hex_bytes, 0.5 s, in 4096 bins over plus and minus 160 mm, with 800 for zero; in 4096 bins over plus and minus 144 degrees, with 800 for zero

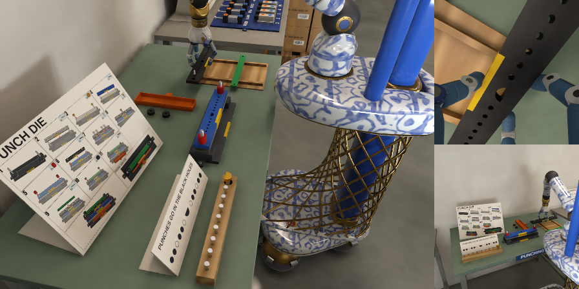R -67 634 1224, -1 100 1, -98 -1 20, 57, tips 0 -36 148, 30 21 147, -31 21 147. Base. Camera 1530, 0 66 75, 100 0 0

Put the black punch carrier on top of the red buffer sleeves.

D74625639800800800B3C800800800800800800800800800800800800
